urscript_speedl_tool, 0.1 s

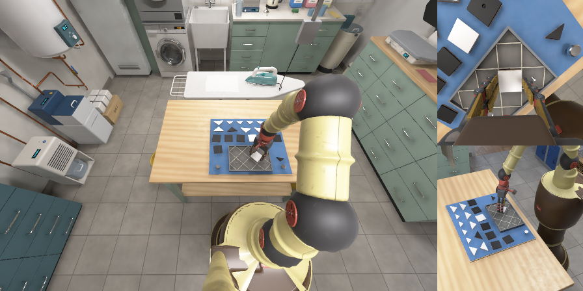R 245 860 445, 0 100 0, 71 0 -70, 57. Base. Camera 1806, 0 86 51, 100 0 0

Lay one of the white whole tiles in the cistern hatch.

speedl(in_tool([-0.004, -0.002, 0.038, 0.18, -0.19, 0.00]), a=5)
rq_move(153)
set_base([0.000, 0.000, 0.00])
